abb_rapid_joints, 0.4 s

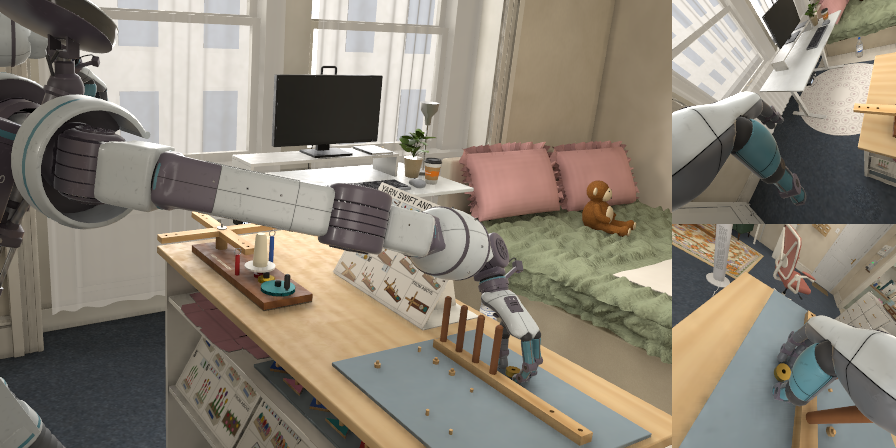R joints 104 55 -104 59 63 -86 119, 759 -709 29, 0 0 -100, -32 -95 0, 40, tips 21 27 153, 34 88 155, 9 88 155. L joints 71 119 -40 130 80 -67 61, 453 576 382, 0 0 -100, -82 -57 0, 119, tips 21 14 152, 30 -130 154, 6 -130 154. Torso joints 486. Base. Camera -526 -1398 755, 68 67 -29, 71 -70 7
T_ROB_R: MoveAbsJ [103.7,54.7,-103.7,58.8,62.6,-86.3,119.4], vmax, fine, tool0;
T_ROB_R: g_MoveTo 40.2;
T_ROB_R: Set_thumb [21.0,27.5,153.3];
T_ROB_R: Set_index [34.1,88.3,154.7];
T_ROB_R: Set_middle [8.9,87.9,154.9];
T_ROB_L: MoveAbsJ [70.6,118.8,-39.8,130.1,80.3,-66.7,61.4], vmax, fine, tool0;
T_ROB_L: g_MoveTo 119.0;
T_ROB_L: Set_thumb [21.5,13.7,151.9];
T_ROB_L: Set_index [29.9,-129.7,153.6];
T_ROB_L: Set_middle [5.8,-130.2,154.5];
Set_torso [486.5];
Set_base [0.0,0.0,0.0];

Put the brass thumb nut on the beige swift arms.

T_ROB_R: MoveAbsJ [103.6,54.7,-103.7,58.7,62.7,-86.2,119.3], vmax, fine, tool0;
T_ROB_R: g_MoveTo 24.8;
T_ROB_R: Set_thumb [21.0,35.1,153.5];
T_ROB_R: Set_index [34.1,79.2,154.7];
T_ROB_R: Set_middle [8.9,78.6,155.0];
T_ROB_L: MoveAbsJ [70.6,118.7,-39.7,130.1,80.3,-66.9,61.4], vmax, fine, tool0;
Set_base [-0.1,0.0,0.0];
